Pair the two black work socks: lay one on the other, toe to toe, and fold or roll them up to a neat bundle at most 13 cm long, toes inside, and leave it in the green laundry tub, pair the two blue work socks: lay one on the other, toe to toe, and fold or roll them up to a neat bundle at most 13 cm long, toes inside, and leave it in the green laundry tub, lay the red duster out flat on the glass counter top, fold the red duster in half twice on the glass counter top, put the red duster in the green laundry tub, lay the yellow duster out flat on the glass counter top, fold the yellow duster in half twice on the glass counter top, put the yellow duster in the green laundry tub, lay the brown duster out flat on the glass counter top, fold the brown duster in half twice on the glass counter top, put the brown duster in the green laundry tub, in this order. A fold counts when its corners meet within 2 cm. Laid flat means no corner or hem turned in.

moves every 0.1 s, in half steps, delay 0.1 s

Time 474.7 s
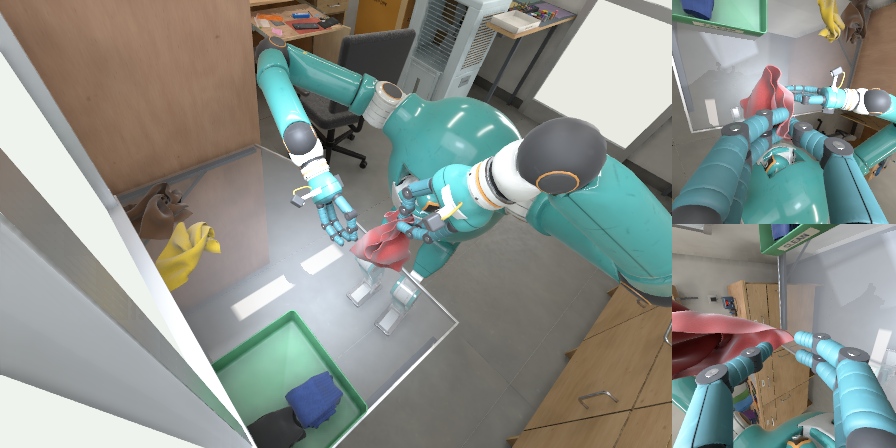C551 R523640353550555433463584541024t500479645i512520647m488520646e471600462 L540594330467588534444453568000t500507646i512497647m488497648e623582305

R514506480
R510504487
hold
hold
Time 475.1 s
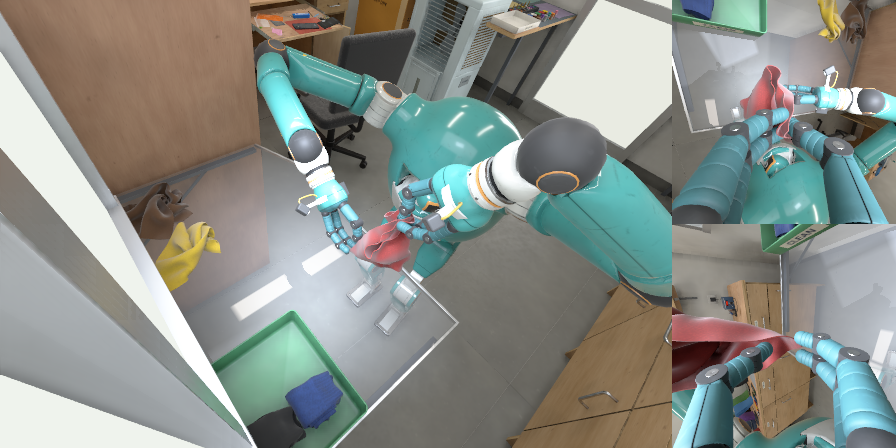C551 R526641350550555433463584541024t500479645i512520647m488520646e471599459 L540594330467588534444453568000t500507646i512497647m488497648e623582305

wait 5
Rt500504500i500495500m500495500
hold
Rt500504500i500495500
Rt500504500i500495500m500495500
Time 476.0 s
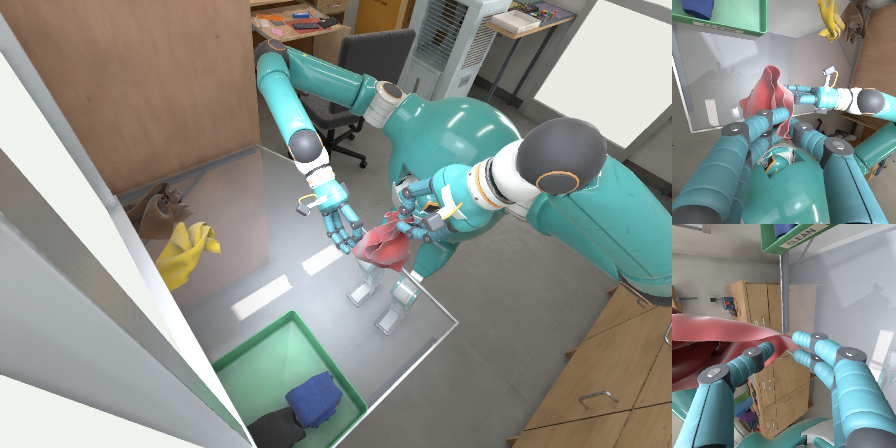C551 R526641350550555433463584541018t500482645i512516647m488517646e471599459 L540594330467588534444453568000t500507646i512497647m488497648e623582305

Rt500504500i500495500m500495500
Rt500504500i500495500m500495500
Rt500504500i500495500m500495500
Rt500504500i500495500m500495500
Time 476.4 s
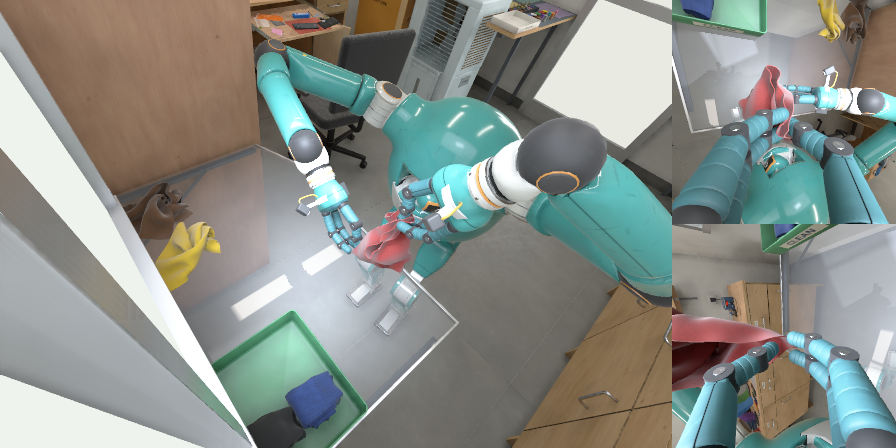C551 R526641350550555433463584541008t500486645i512511647m488512647e471599459 L540594330467588534444453568000t500507646i512497647m488497648e623582305

Rt500504501i500495500m500495500
Rt500504501i500495500m500495500
Rt500504500i500495500m500495500
Rt500506500i500495500m500495500
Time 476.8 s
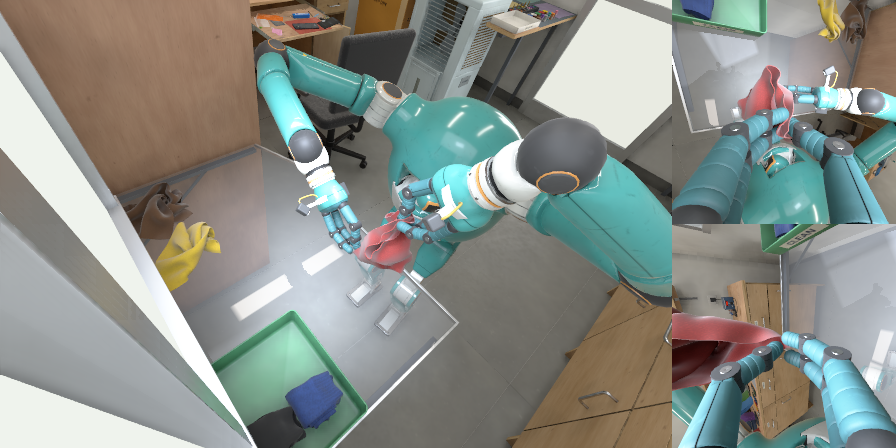C551 R526641350550555433463584541000t500491646i512505647m488506647e471599459 L540594330467588534444453568000t500507646i512497647m488497648e623582305

Rt500506500m500495500
Rt500504499i500498499m500498499
Rt500508496i500492497m500493497
Rt500516491i500486493m500487493
Rt500523486i500481489m500481490
